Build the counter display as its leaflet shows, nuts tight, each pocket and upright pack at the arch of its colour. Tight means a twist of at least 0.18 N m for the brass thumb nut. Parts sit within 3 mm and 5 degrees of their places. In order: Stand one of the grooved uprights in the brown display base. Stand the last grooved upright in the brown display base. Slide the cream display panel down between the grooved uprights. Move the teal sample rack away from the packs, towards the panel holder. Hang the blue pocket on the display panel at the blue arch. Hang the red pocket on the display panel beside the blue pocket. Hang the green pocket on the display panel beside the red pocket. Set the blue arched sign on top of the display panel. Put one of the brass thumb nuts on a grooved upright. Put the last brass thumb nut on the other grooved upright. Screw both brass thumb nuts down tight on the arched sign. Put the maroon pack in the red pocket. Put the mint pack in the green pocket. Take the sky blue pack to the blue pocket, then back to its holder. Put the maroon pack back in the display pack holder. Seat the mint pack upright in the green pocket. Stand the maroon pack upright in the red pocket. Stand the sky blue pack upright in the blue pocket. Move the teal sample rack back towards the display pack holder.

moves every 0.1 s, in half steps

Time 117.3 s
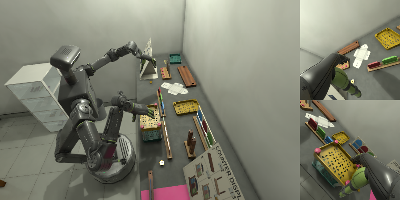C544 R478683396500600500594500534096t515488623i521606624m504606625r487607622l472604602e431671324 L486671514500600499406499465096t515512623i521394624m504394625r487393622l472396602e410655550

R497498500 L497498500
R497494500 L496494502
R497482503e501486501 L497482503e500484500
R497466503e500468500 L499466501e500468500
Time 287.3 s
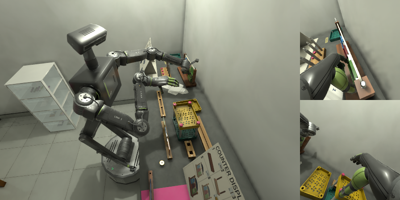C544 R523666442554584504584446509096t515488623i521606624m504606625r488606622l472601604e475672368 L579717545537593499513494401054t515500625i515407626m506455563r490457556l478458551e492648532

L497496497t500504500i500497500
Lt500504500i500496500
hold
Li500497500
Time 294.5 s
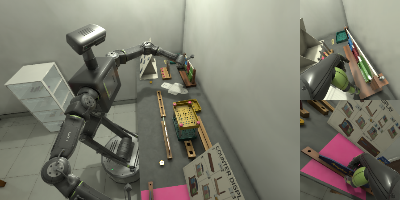C544 R487727279500600499600500505020t515529625i521565625m504564625r488564622l473567609e403646304 L568706543537593500513494401062t515506624i515401625m506456574r490460566l479461559e484641544

hold
Rt500505500i500497501m500495500r500495500l500495500
Rt500503500i500496500m500495500r500495500l500495500
Rt500503500i500496500m500495500r500495500l500495500
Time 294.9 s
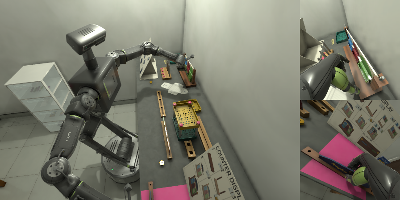C544 R487727279500600499600500505009t515535624i521560625m504558625r488558622l472560609e403646304 L568706543537593500513494401062t515506624i515401625m506456574r490460566l479461559e484641544

Rt500504500i500494500m500495500r500495500l500495500
Rt500504500m500495500r500495500l500494500
Rt500504500i500495500m500495500r500496500
Rt500499500i500494500m500500499r500499500
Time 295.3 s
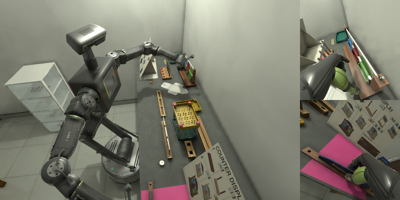C544 R487727279500600499600500505002t515537625i521555626m504553626r488553622l472554609e403646304 L568706543537593500513494401062t515506624i515401625m506456574r490460566l479461559e484641544

Rt500504499i500498499m500499499r500499499l500497500
Rt501509497i500497498m500498499r500498499
Rt501515495i499496497m500496499
hold
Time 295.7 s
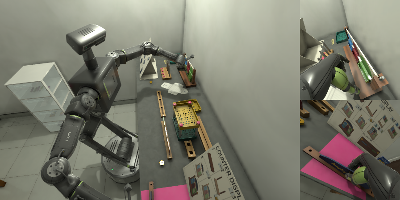C544 R487727279500600499600500505000t515539624i521554625m504553626r488553622l472552610e403646304 L568706543537593500513494401062t515506624i515401625m506456574r490460566l479461559e484641544

Ri499494498m500496498l501498499
Rt501512496r500498499
Rm501495498
hold
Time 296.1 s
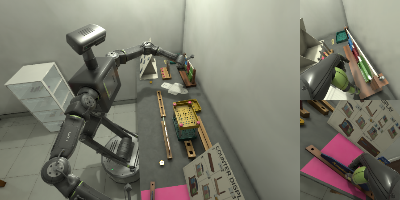C544 R487727279500600499600500505000t515539624i520554625m504553625r487552621l473550609e403646304 L568706543537593500513494401062t515506624i515401625m506456574r490460566l479461559e484641544

Rl500501500
R499494501 L497494497503506500500
R499488501 L497490492504512498500
R499474504 L495486482504518498500
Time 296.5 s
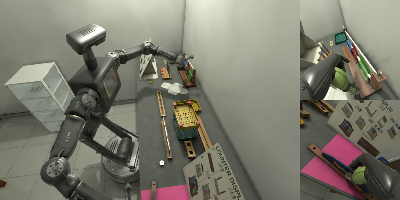C544 R487726279500600499600501505000t516539624i520554625m504552625r487551621l473551609e402645304 L568704541537593499507496400062t515506624i515401625m506456574r490460566l479461559e483641545

R502462507 L495480476506526497500e492486512
R510450521 L495476470506532497500
R519444538500502500500 L495476470507532496500
R527442556500504500500 L495478468507532496500
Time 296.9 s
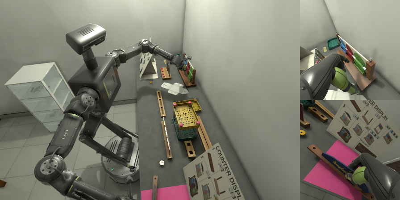C544 R490716285500600499600500504000t516539624i520554625m504552625r487551621l472551609e401640304 L567700534539592495484502401062t515506624i515401625m506456574r490460566l479461559e480638548

R534442566500506500500 L495476468507534496500
R539442573500506500500 L496474466508534497500
R539442573500506500500 L496474469508534497500
R539442573500506500500 L496476466506534497500
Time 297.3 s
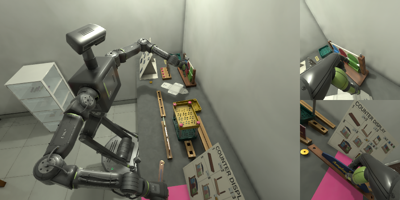C544 R499704300500600499600500500000t516539624i520554625m504552625r487551621l472551609e401639304 L566695527539592491459508409062t515506624i515401625m506456574r490460566l479461559e477637551

R539444573500508500500 L495476468506534497500
R540444571501508499500 L495474468507534496500
R541442573501506499500e542524502 L495472468507534496500e488486510
R539444573500506500500e554524504 L499472469507534496500
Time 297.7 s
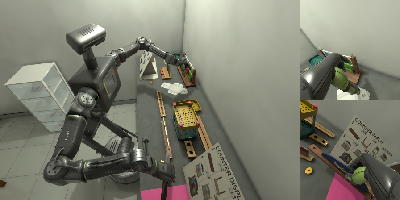C544 R508692316500600499600500495000t516539624i520554625m504552625r487551621l472551609e408644304 L566689519538591485438514423062t515506624i515401625m506456574r490460566l479461559e474635554

R539444573500506500500e560526507 L502472472508534497500
R539444573500506500500 L506468473508534497500
R537444571500506500500 L512464476506532497500
R536446570500504500500 L515460476506534497500
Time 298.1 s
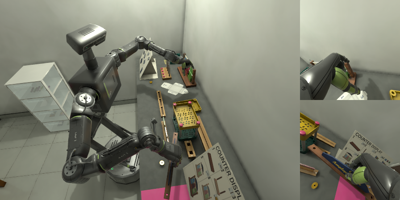C544 R517680332500600499599500490000t516539624i520554625m504552625r487551621l472551609e422649306 L568682513536591481421519442062t515506624i515401625m506456574r490460566l479461559e472633555

R533452561500504500500t499512496 L516460477507534496500
R522464546500504500500 L516462477507532496500
R513476529 L514466480506528497500
R506488514 L508472483506522497500
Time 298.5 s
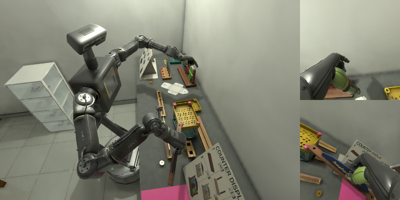C544 R522674340500600499599500488000t515539624i520554625m504552625r487551621l472551609e433651310 L572675508533592478410524463062t515506624i515401625m506456574r490460566l479461559e472631555

R500494503500500500500 L505480489503514497500
L501490493
L499496499500502500500
hold
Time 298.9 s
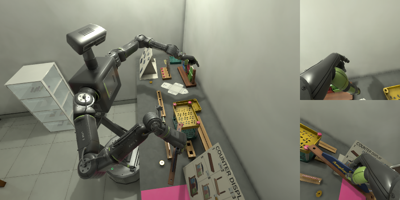C544 R522673340500600499599500487000t515539624i520554625m504552625r487551621l472551609e434651310 L573673507533592477409525468062t515506624i515401625m506456574r490460566l479461559e472630555

hold
hold
Ri500494498m500495497
hold
hold
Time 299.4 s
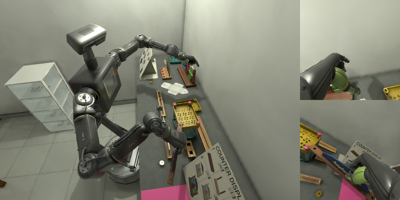C544 R522673340500600499599500487000t515539624i521555626m504552625r487551621l472551609e434651310 L573673507533592477409525467062t515506624i515401625m506456574r490460566l479461559e472630555

hold
R497498500 L497498500 B501502502
B503509508
R499498501 B507518516
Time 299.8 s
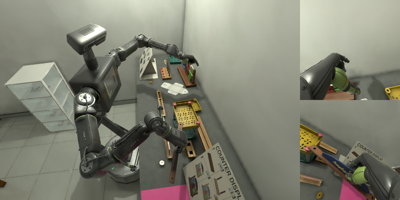C544 R524674343500600500599500489000t515539624i521555626m504552625r487551621l472551609e436651312 L572673510533592478409525466062t515506624i515401625m506456574r490460566l479461559e472631557

B511528525
B514537532
B516545539
B518551544
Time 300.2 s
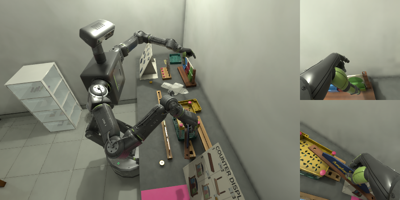C544 R543674373500600499600500500000t515539624i521555626m504552625r487551621l472551609e456651330 L574674545535592481413524457062t515506624i515401625m506456574r490460566l479461559e468631577

B519556550
B520559553
B521561554
B521562554
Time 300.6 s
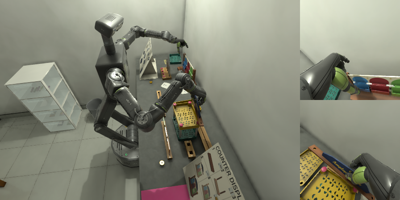C544 R564674421500600499599500516000t515539624i521555626m504552625r487551621l472551609e485651363 L566673595538592487421525443062t515506624i515401625m506456574r490460566l479461559e458631609

B520560553
B520558551
B519553547
B517547542
